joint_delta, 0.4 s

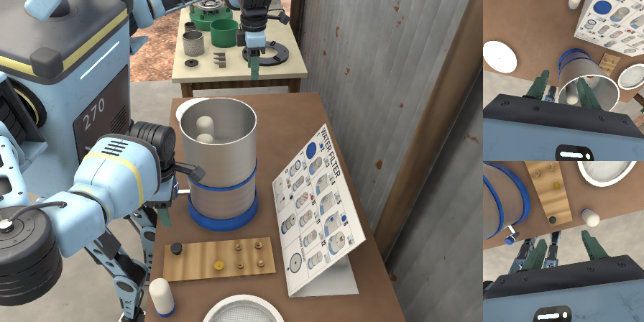R joints 108 47 -104 135 -94 80 72, 313 -175 292, -1 1 -100, 26 -96 -1, 68. L joints 114 52 -86 111 101 -100 -99, 420 243 433, 0 0 -100, 34 -94 0, 55. Torso joints 496. Base. Camera 612 -654 962, -18 70 -69, 97 24 -1

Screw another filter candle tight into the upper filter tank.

R430624421492377439234500 L499500499500500500500500 B500500500
